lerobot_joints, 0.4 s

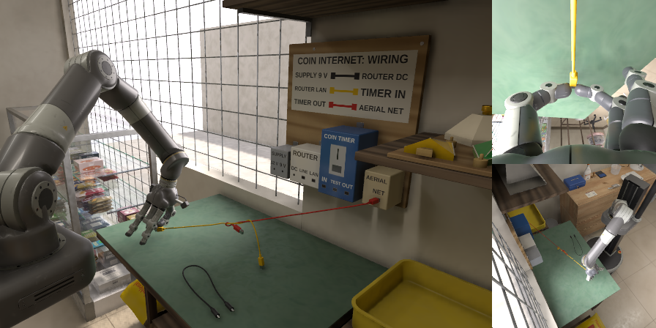R joints -32 50 -20 97 -122 -59 -6, 564 228 818, -17 23 -96, -98 -14 14, 4, tips 0 -16 157, 30 95 177, 0 11 160, -30 103 174. Torso joints 763. Camera -170 -692 1384, 79 55 -27, 58 -82 0
{"j1.pos": -31.9, "j2.pos": 49.9, "j3.pos": -20.5, "j4.pos": 96.5, "j5.pos": -121.5, "j6.pos": -58.6, "j7.pos": -6.0, "grip.pos": 3, "thumb_x.pos": 0.0, "thumb_y.pos": -16.4, "thumb_z.pos": 157.4, "index_x.pos": 30.3, "index_y.pos": 94.5, "index_z.pos": 176.5, "middle_x.pos": 0.0, "middle_y.pos": 11.2, "middle_z.pos": 159.8, "ring_x.pos": -30.3, "ring_y.pos": 102.5, "ring_z.pos": 173.7, "t1.pos": 763.1}

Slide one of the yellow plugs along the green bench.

{"j1.pos": -32.7, "j2.pos": 50.4, "j3.pos": -20.3, "j4.pos": 95.4, "j5.pos": -121.4, "j6.pos": -58.8, "j7.pos": -4.7, "grip.pos": 0, "thumb_x.pos": 0.0, "thumb_y.pos": 1.2, "thumb_z.pos": 144.9, "index_x.pos": 30.3, "index_y.pos": 94.4, "index_z.pos": 176.6, "middle_x.pos": 0.0, "middle_y.pos": -15.0, "middle_z.pos": 141.5, "ring_x.pos": -30.3, "ring_y.pos": 108.4, "ring_z.pos": 169.3, "t1.pos": 763.1}
